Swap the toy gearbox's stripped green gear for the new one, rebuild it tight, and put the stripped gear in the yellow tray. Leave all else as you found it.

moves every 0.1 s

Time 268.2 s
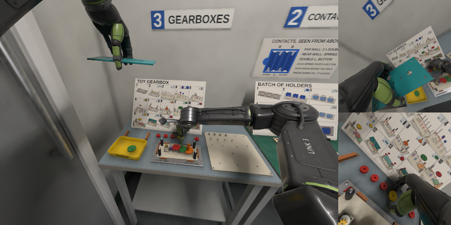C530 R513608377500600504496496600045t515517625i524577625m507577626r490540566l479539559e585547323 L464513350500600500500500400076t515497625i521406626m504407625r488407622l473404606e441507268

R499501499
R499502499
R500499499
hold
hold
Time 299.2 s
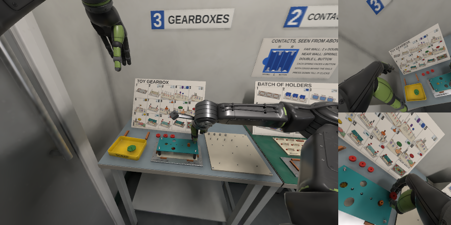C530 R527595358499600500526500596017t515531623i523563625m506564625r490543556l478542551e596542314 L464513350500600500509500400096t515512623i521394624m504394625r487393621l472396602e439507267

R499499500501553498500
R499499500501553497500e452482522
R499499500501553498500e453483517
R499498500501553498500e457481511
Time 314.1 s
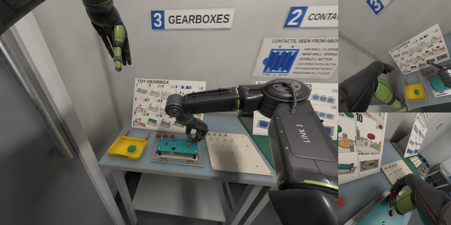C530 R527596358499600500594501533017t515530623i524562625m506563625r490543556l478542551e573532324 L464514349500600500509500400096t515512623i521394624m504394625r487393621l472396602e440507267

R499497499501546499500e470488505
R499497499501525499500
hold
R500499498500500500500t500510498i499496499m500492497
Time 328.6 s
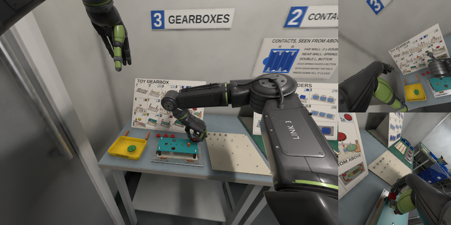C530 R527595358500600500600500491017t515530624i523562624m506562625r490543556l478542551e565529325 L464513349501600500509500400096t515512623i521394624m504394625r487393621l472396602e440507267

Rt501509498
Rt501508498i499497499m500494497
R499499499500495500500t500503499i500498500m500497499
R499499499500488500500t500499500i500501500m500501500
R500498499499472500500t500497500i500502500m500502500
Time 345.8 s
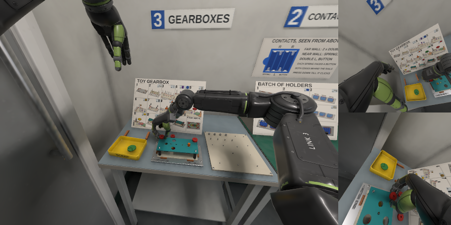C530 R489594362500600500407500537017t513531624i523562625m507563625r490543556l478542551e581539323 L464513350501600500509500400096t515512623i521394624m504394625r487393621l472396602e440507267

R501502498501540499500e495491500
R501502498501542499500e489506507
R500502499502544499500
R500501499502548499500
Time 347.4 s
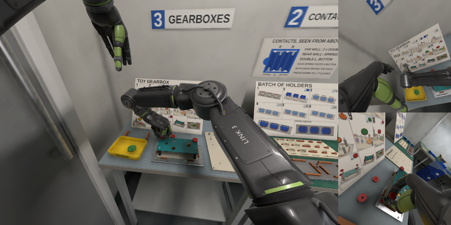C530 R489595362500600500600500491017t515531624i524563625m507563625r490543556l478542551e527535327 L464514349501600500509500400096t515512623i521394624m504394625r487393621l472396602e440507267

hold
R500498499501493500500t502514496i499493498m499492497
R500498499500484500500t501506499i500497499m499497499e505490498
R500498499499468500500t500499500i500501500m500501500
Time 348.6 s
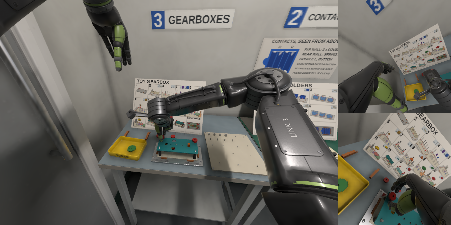C530 R489595362501600500507500600031t515524624i524570626m507570626r490541563l479539557e563527325 L464514349501600500509500400096t515512623i521394624m504394625r487393621l472396602e440507267

R500500498498448501500l500500502
R500500499499453501500
R500500499499458501500r500499501
R499500499498461501500e515514498
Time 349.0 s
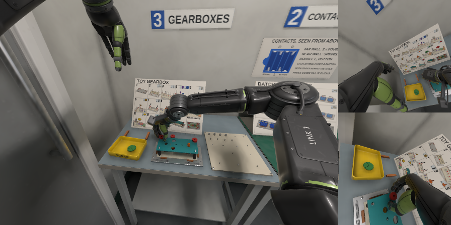C530 R489594362501600501432500573030t515524624i524570626m507569626r490541565l479539559e578534323 L464513350501600500509500400096t515512623i521394624m504394625r487393621l472396602e440507267

R499499499498462501500r500499501
R499499499499462500500e505528506
R500498499499460500500e499538510
R500499499498457500500e488540513
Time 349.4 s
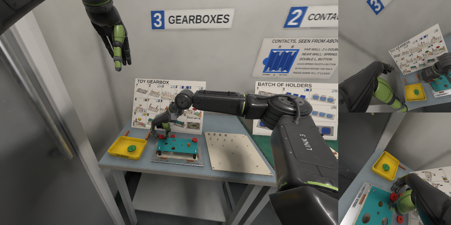C530 R489594362501600501403501524030t515524624i524570626m507569626r490540566l479539559e580545325 L464513350501600500509500400096t515512623i521394624m504394625r487393621l472396602e440507267

R500499499499455501500
R500499499499451501500
R500498499499447500500
R499499499499445500500
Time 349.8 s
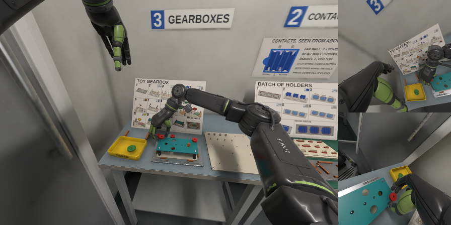C530 R489594362500600500407500463030t515524624i524570626m507569626r490540566l479539559e567554331 L464513349500600500509500400096t515512623i521394624m504394625r487393621l472396602e439507267

R499499500499446500500e442498509
R500499499499464500500
R500497499500485500500
hold
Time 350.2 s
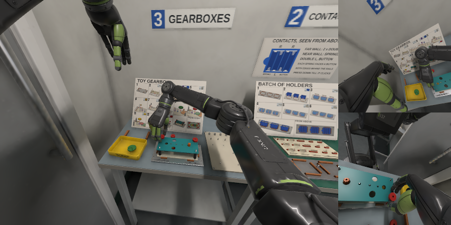C530 R489595362499600499447499415030t515524624i524570626m507569626r490540566l479539559e552554333 L464513349501600500509500400096t515512623i521394624m504394625r487393621l472396602e441507267

hold
hold
hold
R499499499501501499500t500505500i500495500m500494500
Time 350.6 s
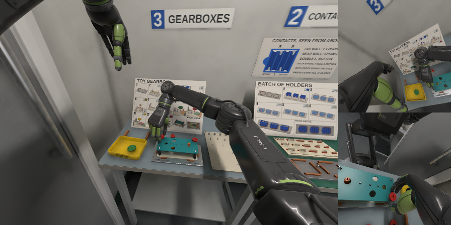C530 R489595362500600500448500415030t515524624i524570626m507569626r490540566l479539559e551554333 L464513349500600500509500400096t515512623i521394624m504394625r487393621l472396602e440507267

hold
R500499498500502500500t500505500i500494500m500494500
R500499498500503500500t500501500i500499500m500499500
R500499498500505500500t501507498i499497499m500497498r500500499l500500499
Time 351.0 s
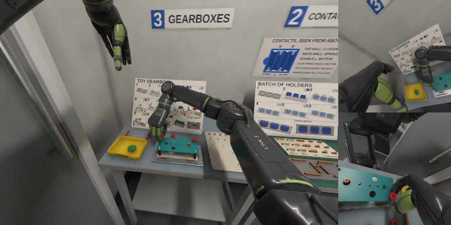C530 R489595362500600500445500416021t515527625i524564626m507563626r490540566l479539559e552554333 L464513349501600500509500400096t515512623i521394624m504394625r487393621l472396602e440507267

R500499498500510500500t502513496i499495498m499495497r500500497l501500497
R500500498501521500500t502515496i499494498m499493497
R500500498501533499500r500500497l501501497e536498494
R500500497501542499500i499495499r500500497l501500498
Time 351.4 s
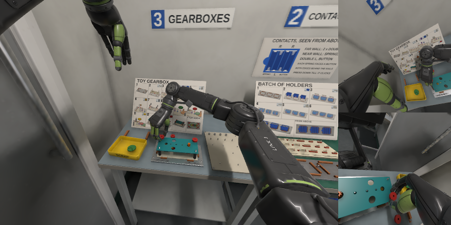C530 R489595362500600500427501432018t514530624i523562625m506562625r490540563l479539557e562554332 L464513349501600500509500400096t515512623i521394624m504394625r487393621l472396602e440507267

R500500497501548500500t503515496i499494499m500493498l500500498
R500501498502550500500t503517495i499493498m500492497r500500497l500500498e541494486
R500501498502550500500l500500498e532485486
R500501498501546500500t504516495m500491497r500501497l500501498
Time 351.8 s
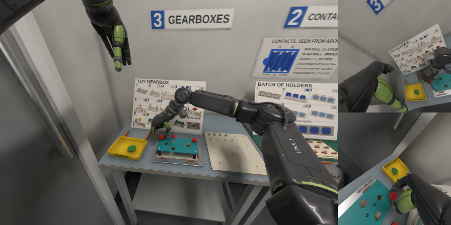C530 R489595362501600501400501496017t513530624i523562625m506563625r490540560l479540554e578550327 L464514349501600500509500400096t515512623i521394624m504394625r487393621l472396602e439507267

R500501498501542500500l500501498e513483491
R500501498501541499500
R500501498501540499500
R500501499502540499500r500501499l500501499e492482500
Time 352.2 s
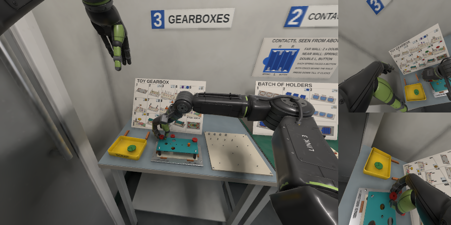C530 R489594362500600500421500561017t513531624i524562625m506563625r490541557l478541552e581543324 L464513349501600500509500400096t515512623i521394624m504394625r487393621l472396602e440507267

R500501499502543499500
R500500499502547499500
R500500499502550499500t504515495r500502499e463485509
R500500500502551498500
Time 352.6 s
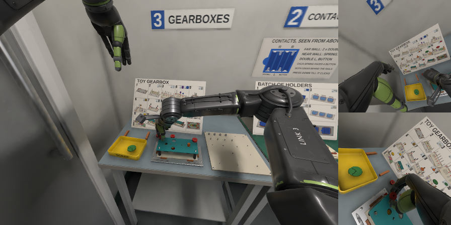C530 R489595362499600500477500597017t514531624i524562625m506563625r490542556l478542551e571536326 L464513350501600500509500400096t515512623i521394624m504394625r487393621l472396602e440507267

R500499500502552498500e451488508
R500498500502552499500
R500498500502552499500
R500498500501552498500e451496501
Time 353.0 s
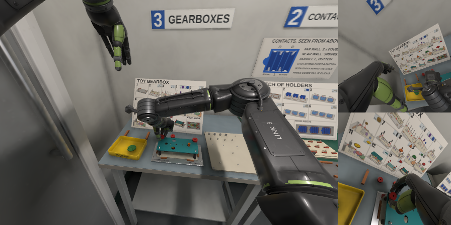C530 R489595362499600500552500586017t515530624i524562625m506562625r490543556l478542551e551533329 L464513350501600500509500400096t515512623i521394624m504394625r487393621l472396602e440507267

R500498499501551498500e450488495
R499497499501551499500e453491493
R499497499502552499500e459498492
R499497500502551499500
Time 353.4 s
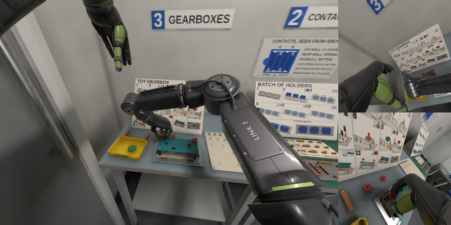C530 R489596362500600500597500524017t515530624i524562625m506562625r490543556l478542551e532530327 L464514350501600500509500400096t515512623i521394624m504394625r487393621l472396602e440507267

R499497499501537499500
R500497499500516500500
hold
hold
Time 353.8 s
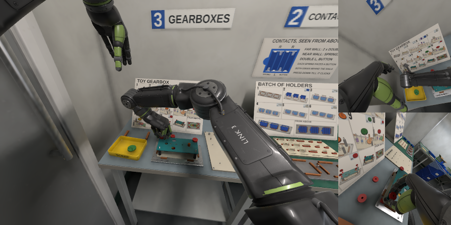C530 R489595362500600500600500491017t515530623i524562625m506562626r490543556l478542551e527534327 L464513349501600500509500400096t515512623i521394624m504394625r487393621l472396602e440507267

R499498499501500500500
Rt502512497i499494498m500493497
R499498499500494500500t501505499i500498499m500497499
R500498499499486500500t500499500i500501500m500501500e504492498
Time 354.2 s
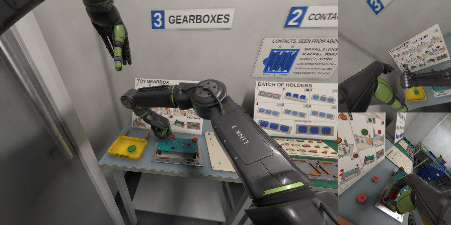C530 R489595362500600500600500494018t515530624i524563625m506563626r490543556l478542551e527534327 L464513349501600500509500400096t515512623i521394624m504394625r487393621l472396602e440507267

R500498500499470500500t500497500i500503500m500503500
R501499500499455500500t500496500i500504500m500504500
R501498499499447500500t500497500e533482499
R501498498499446500500
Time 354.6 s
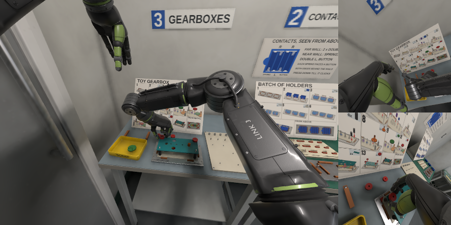C530 R489595362500600500585500553026t515526624i524567625m506567626r490543556l478542551e537527326 L464514349501600500509500400096t515512623i521394624m504394625r487393621l472396602e440507267

R500499498499446500500m500503500r500499501l500500501
R500500499498446500500e547496497
R500499499498446500500i500501500r500499504l501498504
R500499498498446501500r500499503l500499503e552508496
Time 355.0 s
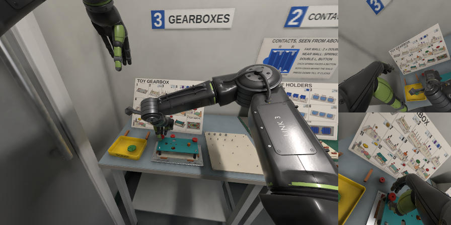C530 R489594362501600500519500598029t515525624i524568625m506570626r490542558l478541552e557525325 L464513350501600500509500400096t515512623i521394624m504394625r487393621l472396602e440507267

R499500498498447501500l500500503
R499501498498448501500r500498504l500500503
R500501498498453501500m500499499r500498504e535517494
R500499499499459501500t500499500i500501500
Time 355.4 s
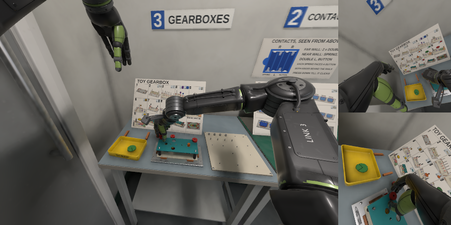C530 R489595362501600500452500588029t515525624i524569625m506570626r490540562l478540556e575531323 L464514350501600500509500400096t515512623i521394624m504394625r487393621l472396602e439507267

R499498499499462501500t500499501r500500502l500500502
R499499499498462500500r500500502
R499499499498462500500e506529506
R499499499499461501500r500501502l501499501e500539510
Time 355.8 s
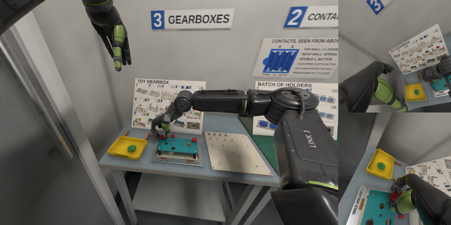C530 R488594362501600500409501541030t515524625i524570625m506569625r490539565l478540558e580540324 L464513349501600500509500400096t515512623i521394624m504394625r487393621l472396602e440507267

R501499499499458501500l501499501e493538511
R501499499499455500500
R500499498499451500500
R499499499499448500500
